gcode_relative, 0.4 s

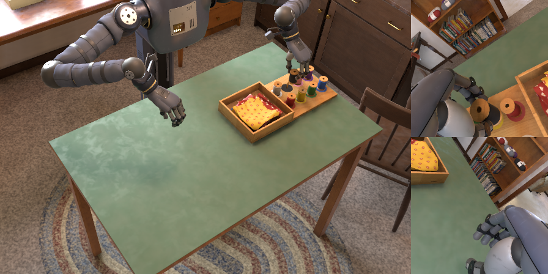R 472 -275 173, 7 5 -100, 81 57 9, 29, tips 15 25 124, 21 69 125, 4 69 125, -13 70 121, -27 72 110. L 515 252 157, 1 0 -100, -99 -16 -1, 26, tips 15 -26 124, 24 -67 126, 6 -67 125, -11 -43 56, -22 -42 51. Base. Camera 1394 -838 1310, -52 40 -75, 57 82 4

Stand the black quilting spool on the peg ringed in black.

T1 G91 G1 X0.0 Y0.0 Z0.0 A0.0 B0.0 C0.0 S29.3
T2 G91 G1 X-41.7 Y33.0 Z-29.8 A0.2 B0.4 C3.3 S11.5
T2 M100 (thumb) 0.6 4.6 0.9
T2 M100 (index) -0.7 -1.7 -0.1
T2 M100 (middle) 0.0 -1.6 0.7
